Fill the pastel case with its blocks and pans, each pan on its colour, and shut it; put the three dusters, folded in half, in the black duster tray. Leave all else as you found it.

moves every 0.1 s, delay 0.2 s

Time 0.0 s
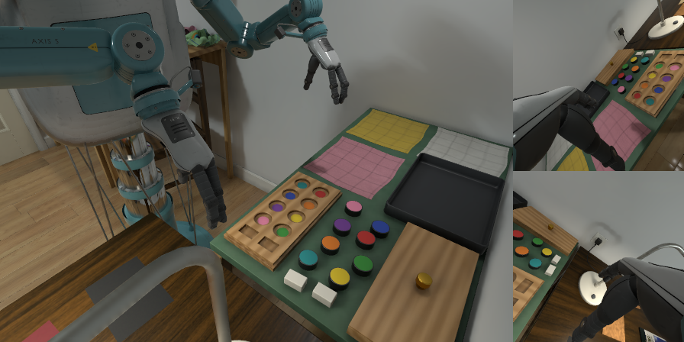C537 R477581339500600500560500420096t515488623i521606624m504606625e394523331 L545583447500600500440500580096t515512623i521394624m504394625e488565515

hold
B501505500
B504517500
B507532499
B510544499
B512550499
B512550500
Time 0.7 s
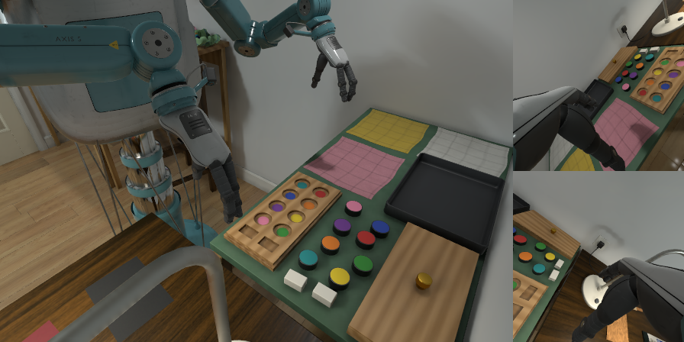C537 R488581344500600500560500420096t515488623i521606624m504606625e405523336 L556583452500600500440500580096t515512623i521394624m504394625e500565520

B510544500
B507532499
B503516499
B503506505
B508507518
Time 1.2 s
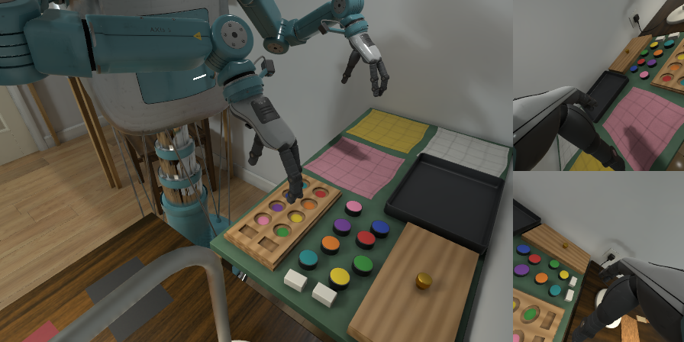C537 R508581352499600500560500420096t515488623i521606624m504606625e425523345 L576584460500600500441500580096t515512623i521394624m504394625e519565528

B517516534
B524526549
B529533560
B531536565
B531536565
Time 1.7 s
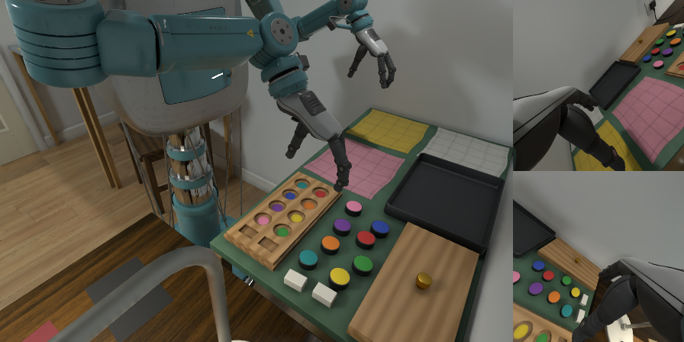C537 R536581362500600500571500429096t515488623i521606624m504606625e455523343 L588583479500600500430500571096t515512623i521394624m504394625e522565539

B529533560
B524527551
B517519538
B510511521
hold
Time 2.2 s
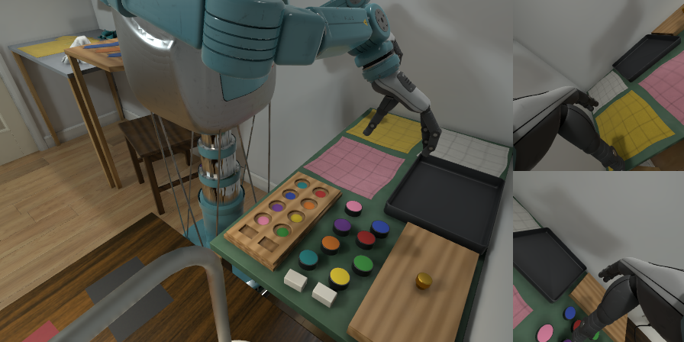C537 R576581385499600500584500445096t515488623i521606624m504606625e500523350 L602583510500600500416500555096t515512623i521394624m504394625e525566555

hold
hold
hold
hold
hold
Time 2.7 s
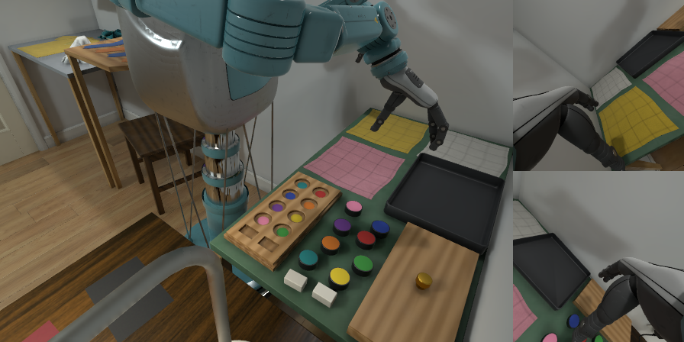C537 R577581387500600500584500446096t515488623i521606624m504606625e502523350 L602583512500600500416500554096t515512623i521394624m504394625e525565556

hold
hold
R500505500e498518500 L500505500e500502502
R500513500e496541501 L500512500e500507504
R500521500e496556503 L500520500e500513504
R501526499e496559505 L501525500e499517503
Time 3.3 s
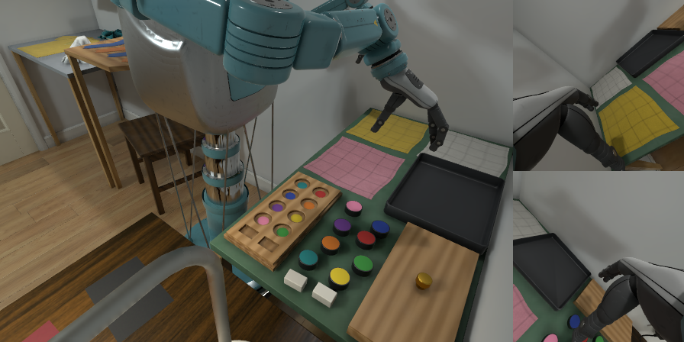C537 R577584387500600500584500446096t515488623i521606624m504606625e502531351 L602586512500600500416500554096t515512623i521394624m504394625e525567556

R501528500e496557507 L501527500500500500500e498518502
R500524500500500500500e498549507 L500524500e498518501
R500521501e499544507 L500521500e499517501
R500519501e499544508 L500519500e499517501
R500516500e499544510 L500516500e500516502
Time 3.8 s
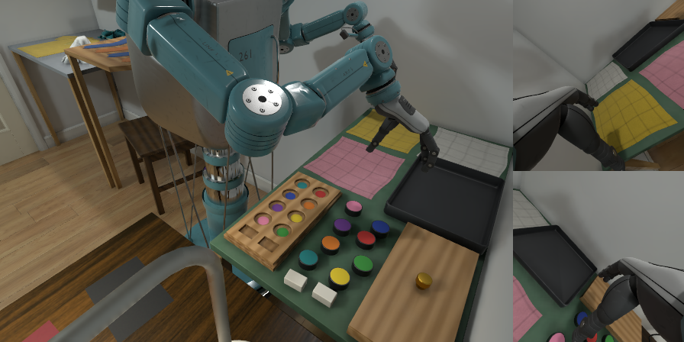C537 R577597387500600500584501446096t515488623i521606624m504606625e500559354 L603599512500600500416500554096t515512623i521394624m504394625e524576557

R500509500e500539512 L499510500e501512503
Re500524510 Le501504503
R499500500
L500499500
hold
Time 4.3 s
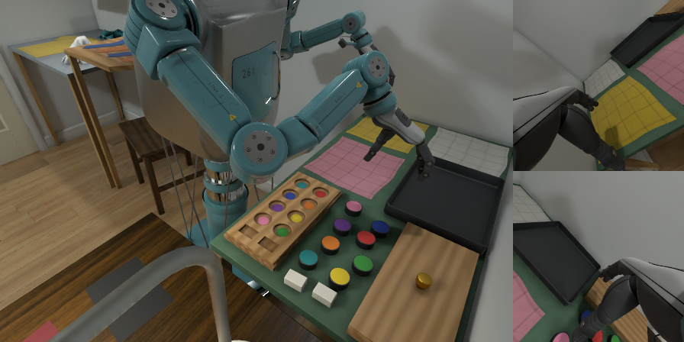C537 R577601387500600500584500446096t515488623i521606624m504606625e500575358 L602603512500600500416500554096t515512623i521394624m504394625e525581559

hold
R498501498t500505501i500495501m500494500
R495501496t500511501i500489501m500489500
R490503492500498500500t500511501i500488501m500488500
R485505489500496500500t500512500i500488500m500488500
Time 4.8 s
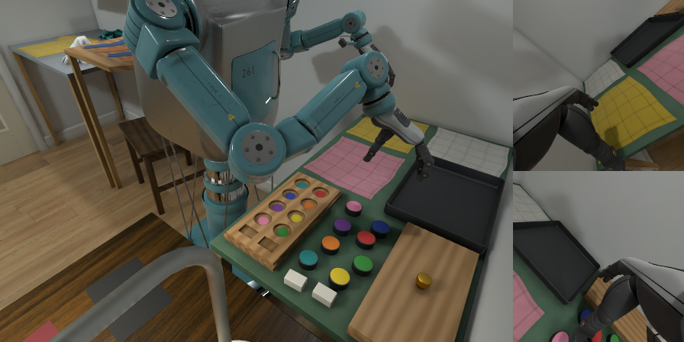C537 R576601386500600500584500446093t515493624i521600625m504601625e499575357 L602603512500600500416500554096t515512623i521394624m504394625e525581559

R479507484500491500500t500512500i500489500m500488500
R476508482500487500500t500512500i500489500m500488500
R474508480500485500500t500511500i500494500m500496500
R474508480500484500500t500501500i500499500m500499500
R473509479500483500500t500503500i500497500m500498500
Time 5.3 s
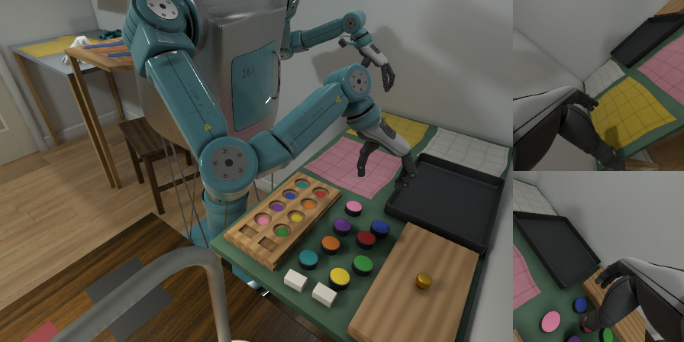C537 R565605378500600500593500462057t515511624i521583626m504584625e484577347 L602603512500600500416500554096t515512623i521394624m504394625e525581559

R473509479500483500500t501517498i500487499m500492499
R473508479500484500500t500501500i500499500m500498500
R474509480500484501500
R474512479500484501500m500502500e462482484
R474515480501485500500i500502500
